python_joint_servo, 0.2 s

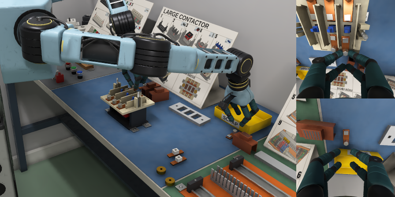R joints 89 36 -106 55 -78 58 82, 661 -285 62, 28 13 -95, -42 91 0, 22, tips 19 -19 131, 19 19 131, -19 18 131, -19 -18 131. L joints 102 14 -106 110 -98 72 -154, 398 -33 106, 22 -6 -97, -29 95 -12, 8, tips 19 12 131, 19 -13 131, -19 -6 129, -19 7 129. Torso joints 719. Base. Camera 9 -1178 681, 31 83 -47, 94 -34 3
right.servo_j([1.549, 0.635, -1.852, 0.963, -1.369, 1.010, 1.430])
right.gripper.move(0.022)
right.move_thumb(0.019, -0.019, 0.131)
right.move_index(0.019, 0.019, 0.131)
right.move_middle(-0.019, 0.018, 0.131)
right.move_ring(-0.019, -0.018, 0.131)
left.servo_j([1.776, 0.238, -1.856, 1.926, -1.702, 1.249, -2.688])
left.gripper.move(0.008)
left.move_thumb(0.019, 0.012, 0.131)
left.move_index(0.019, -0.013, 0.131)
left.move_middle(-0.019, -0.006, 0.129)
left.move_ring(-0.019, 0.007, 0.129)
torso.move(0.719)
base.move(0.000, 0.000, 0.000)

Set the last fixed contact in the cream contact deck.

right.gripper.move(0.023)
right.move_thumb(0.019, -0.019, 0.132)
right.move_index(0.019, 0.020, 0.131)
right.move_ring(-0.019, -0.019, 0.131)
left.servo_j([1.769, 0.249, -1.861, 1.931, -1.709, 1.238, -2.691])
left.gripper.move(0.000)
left.move_thumb(0.019, 0.007, 0.129)
left.move_index(0.019, -0.004, 0.127)
left.move_middle(-0.019, -0.003, 0.128)
left.move_ring(-0.019, 0.004, 0.128)
